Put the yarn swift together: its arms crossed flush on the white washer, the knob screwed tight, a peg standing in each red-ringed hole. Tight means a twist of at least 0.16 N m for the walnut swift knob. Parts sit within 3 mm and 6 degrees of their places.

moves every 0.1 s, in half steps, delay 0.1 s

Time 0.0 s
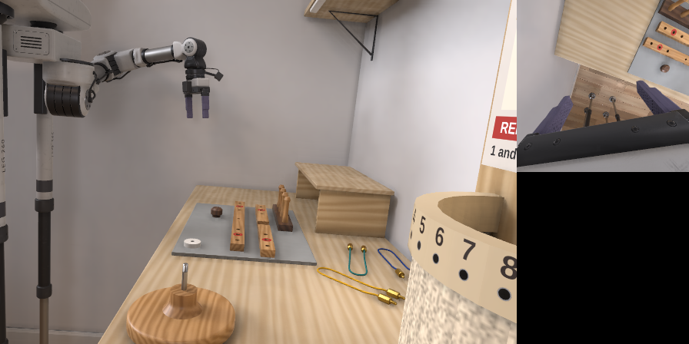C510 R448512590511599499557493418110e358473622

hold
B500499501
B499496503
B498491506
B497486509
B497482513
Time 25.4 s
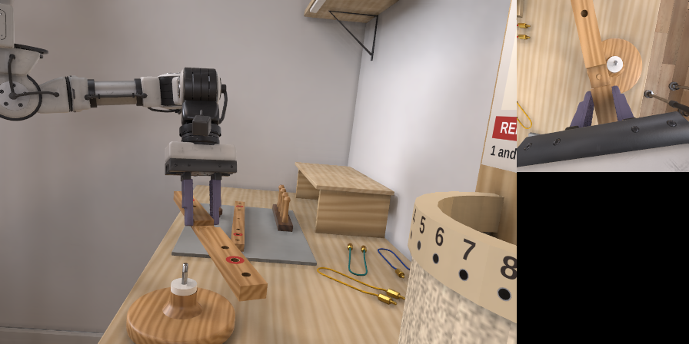C510 R480550399512594467406500465031e446495505

R496520492
R498506499
R500498500
hold
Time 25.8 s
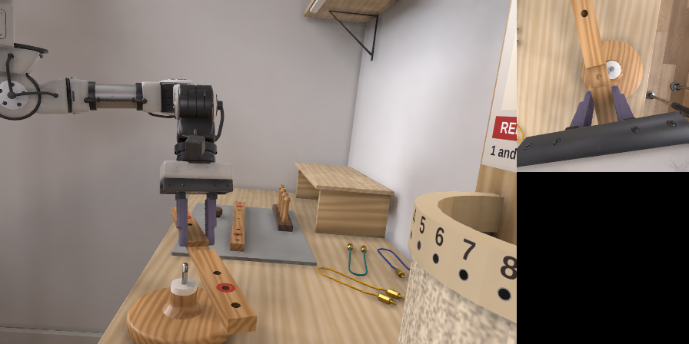C510 R480555396512594467406500465031e447498503

R499498497
R492500493
R486502486
R481502482499502497500
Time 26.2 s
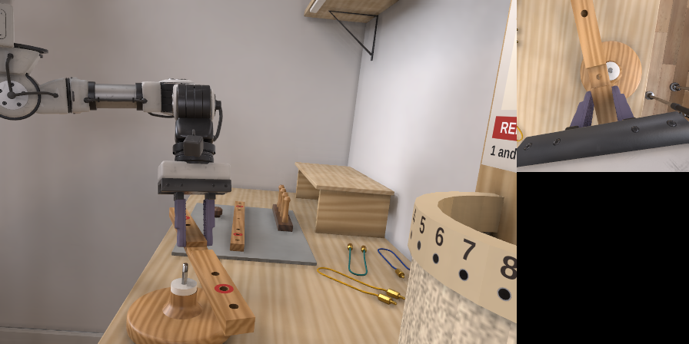C510 R479555395512594467406500465031e448498502

R481502482
R485502488
R490504492
R495506496
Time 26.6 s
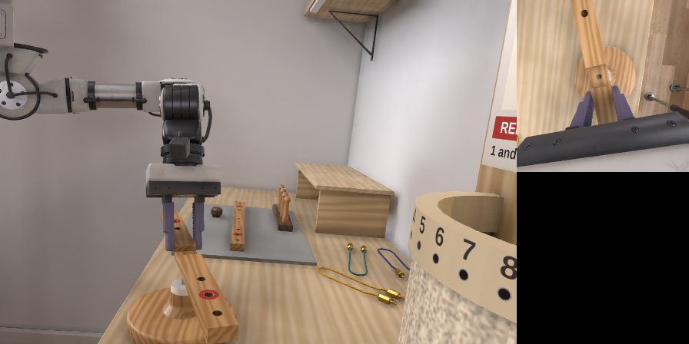C510 R475556392513593467406501466031e448498500

R498508499
R500510500
R500510500
R500510500
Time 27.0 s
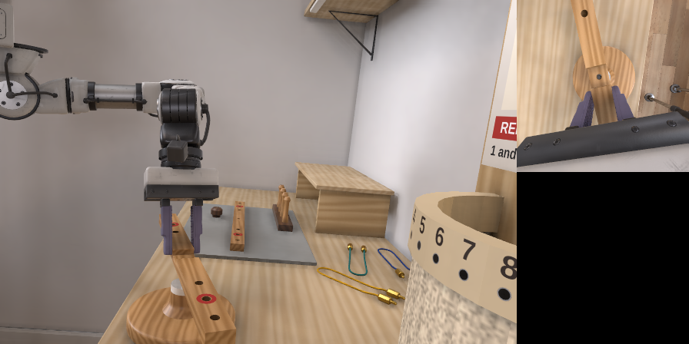C510 R475558392513593467406501466031e448498500

hold
hold
R500506500
R500516500
R498522499
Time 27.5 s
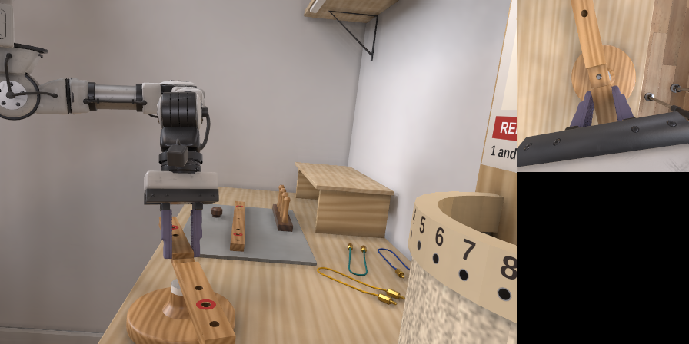C510 R475559392513593467406501466031e449499500

R498528499
R500534500503500503500
R500534500504500506516
R499514497501500503500
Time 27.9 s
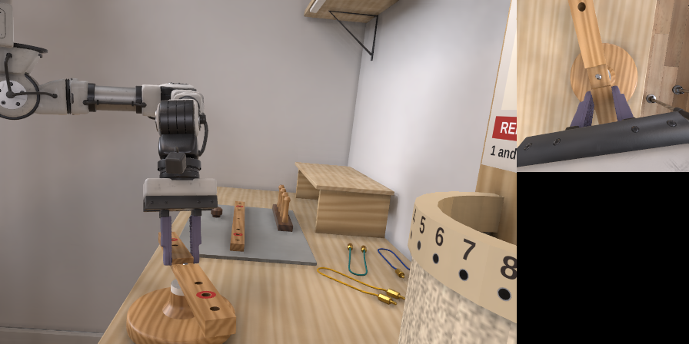C510 R475563392513593466406501466031e449501500

R499500497
hold
hold
hold
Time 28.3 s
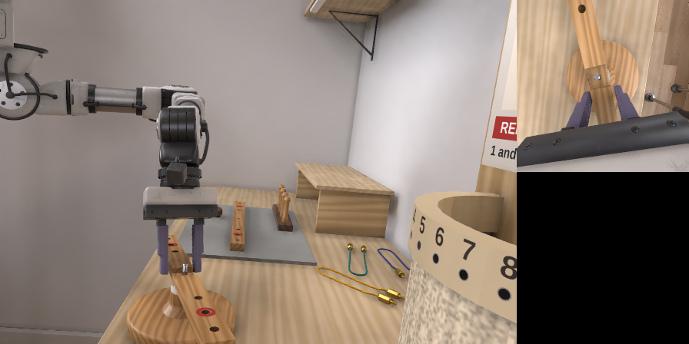C510 R475565391512594467406500466047e449502499

hold
hold
hold
hold
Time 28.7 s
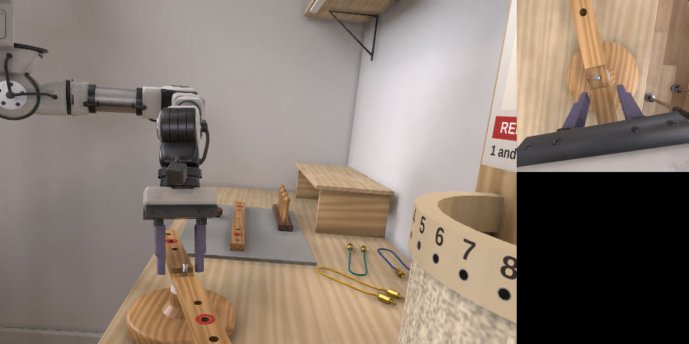C510 R475565391512593467406500466048e449502499

hold
hold
hold
R502480507
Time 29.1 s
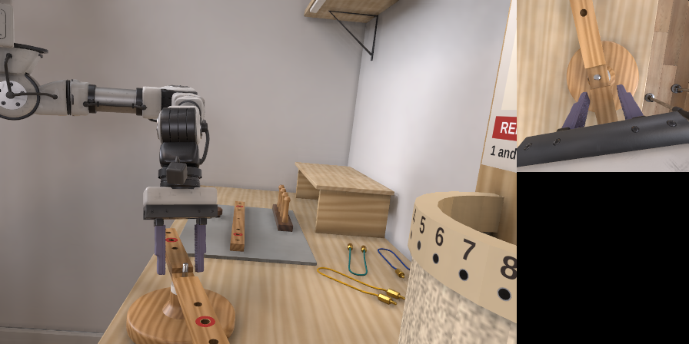C510 R475565391512593467406500466048e449502499

R505460521500498500500
R511458547500486500500
R517470570500472500500
R520482573500460500500
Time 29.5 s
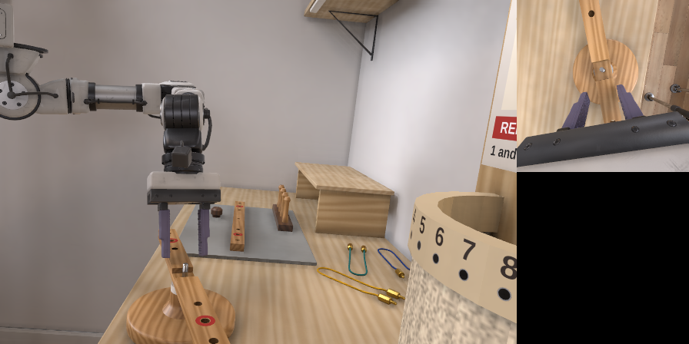C510 R476559397514593467408500462048e447499504

R518492566500450500500
R518498562500444500500
R518500562500442500504
R515500563499442502500
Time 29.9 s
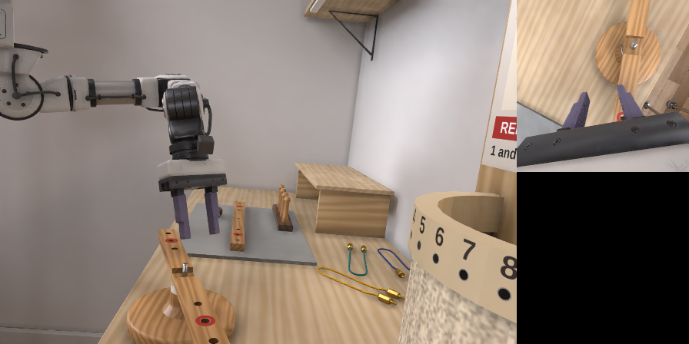C510 R480556412525593474427500432048e442494514

R515502563501444503500
R515504563502444501500
R515504563500444500500
R515504563500444500500
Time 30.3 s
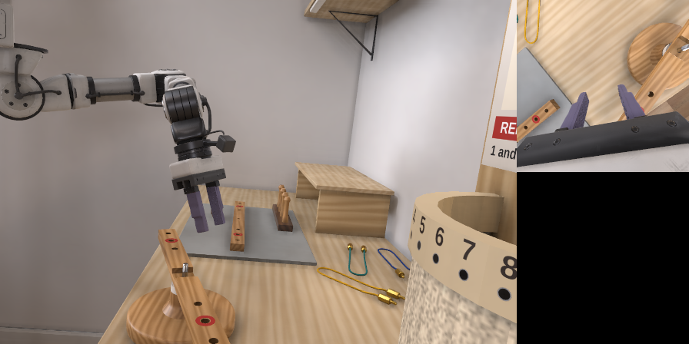C510 R483557426532594487463499407052e438491520

R514506565502442501500
R513506564502442501500
R513504564500444500500
R513504564500444500500
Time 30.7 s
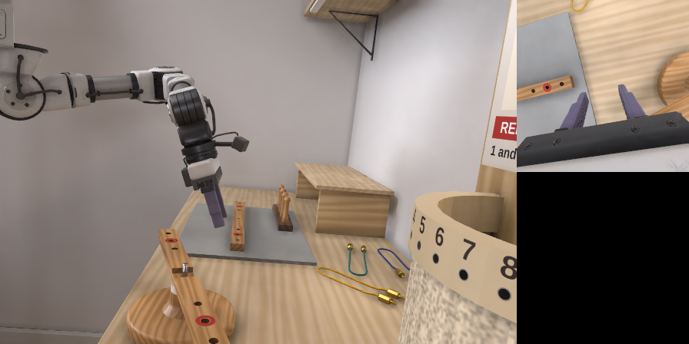C510 R486558440535594502506500400052e435489523

R511506564500444500500
R511506564500444500500
R511506564502444501500
R510504561502444501500
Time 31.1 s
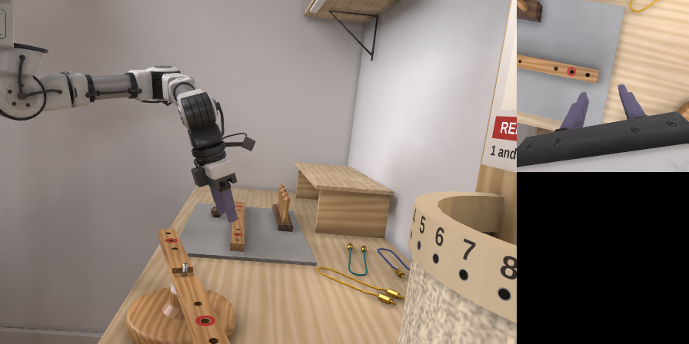C510 R489559454531594515547499412052e433489526

R510504561500444500500
R509506563500444500500
R509508563500444500500
R508508560500444500500
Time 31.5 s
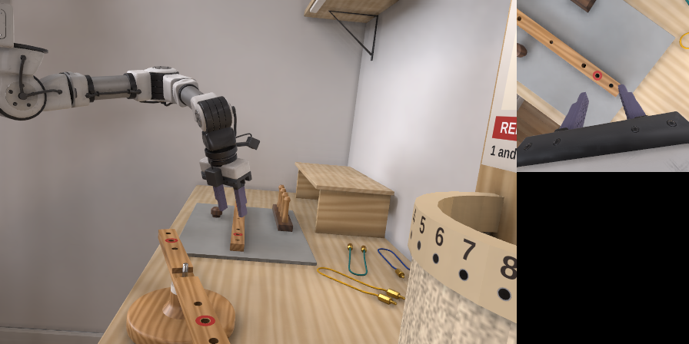C510 R491560468521594527580499439052e431490528

R508510560500444500500
R508512560502444501500
R507514562502446501500
R509520567500456500500
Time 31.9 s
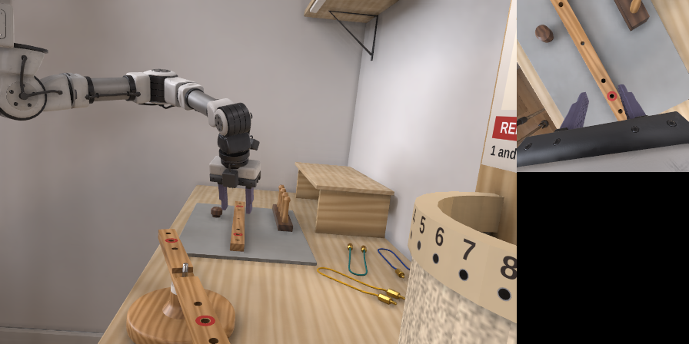C510 R493562481508594533598499478052e430492530

R511528570500470500500
R509532552500486500500
R503530531
R501520513
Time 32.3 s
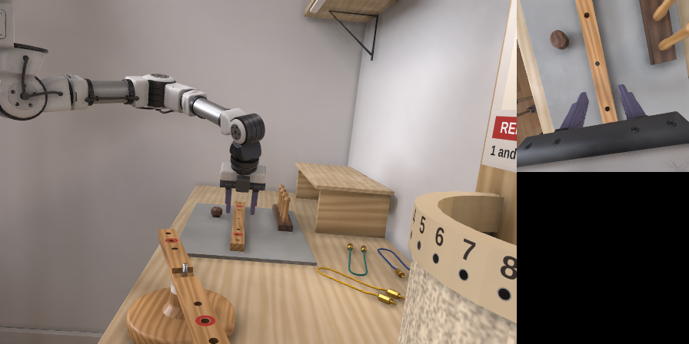C510 R494568495499594534600500503052e428495533

R500506504
hold
hold
R498520506
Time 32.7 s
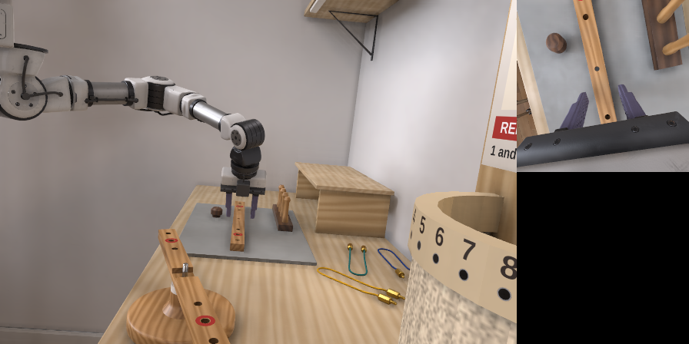C510 R495570497500594534600499502052e427496534

R495540513
R494542517
R497532514
R498518506
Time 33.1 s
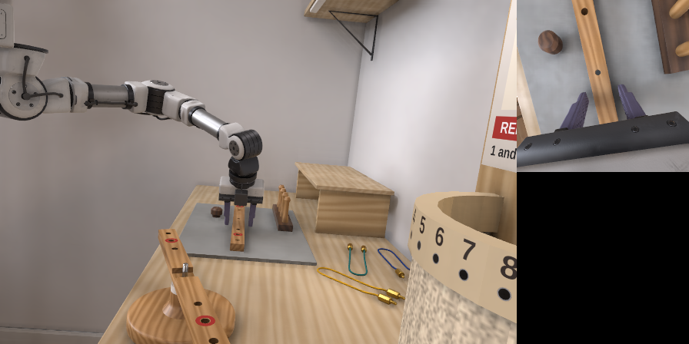C510 R494577500500594534600500502052e426499535

hold
hold
R500500500500500500468
hold
hold
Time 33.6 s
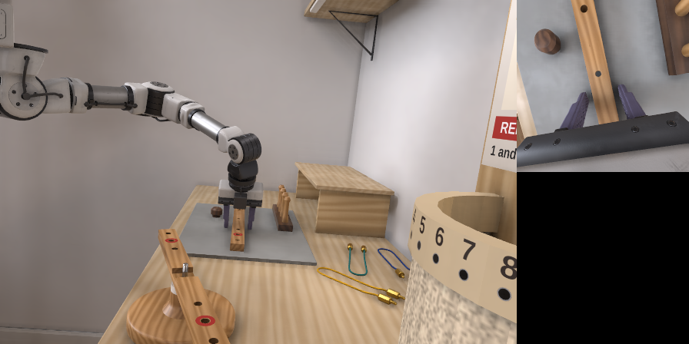C510 R494579500500594534600499502052e426501535

hold
hold
hold
R500498500
R500490500
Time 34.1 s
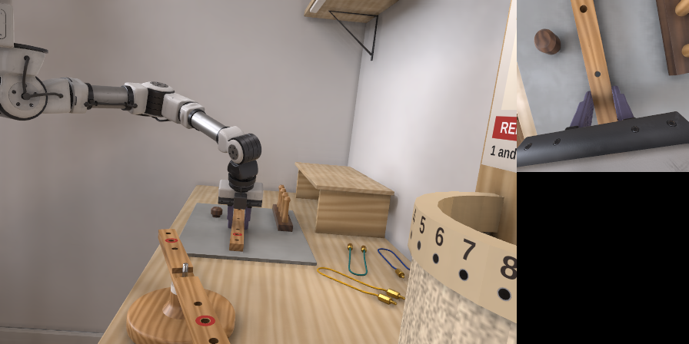C510 R494579500500594534600499502031e426501535

R500480500
R500470500
R500462500
R500462500
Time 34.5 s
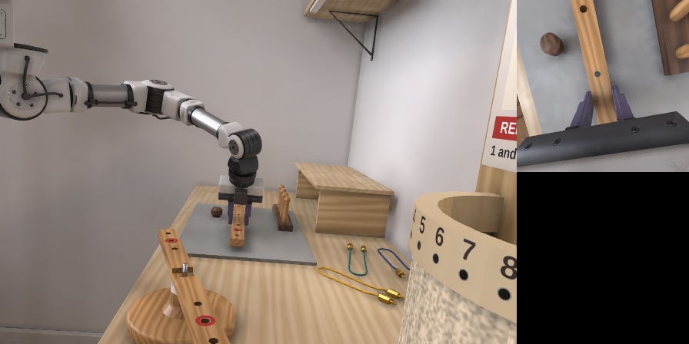C510 R494575500500594534600499502031e426498536

R502468501502500501500
hold
R500494500
hold
